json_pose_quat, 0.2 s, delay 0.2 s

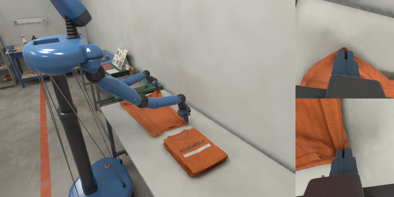R 723 -266 40, 29 0 -96, 96 0 29, 3. L 758 247 125, 59 3 -81, 5 -100 0, 3. Base. Camera -96 -1237 902, 39 80 -46, 88 -46 -5
{"right": {"position": [0.723, -0.266, 0.040], "rotation": [0.106, 0.700, 0.698, 0.105], "gripper": 0.003}, "left": {"position": [0.758, 0.247, 0.125], "rotation": [0.006, -0.951, -0.026, -0.309], "gripper": 0.003}, "base": [0.000, 0.000, 0.000]}

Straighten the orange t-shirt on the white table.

{"right": {"position": [0.715, -0.266, 0.048], "rotation": [0.105, 0.696, 0.702, 0.105], "gripper": 0.000}, "left": {"position": [0.740, 0.245, 0.140], "rotation": [0.009, -0.952, -0.025, -0.306], "gripper": 0.004}}
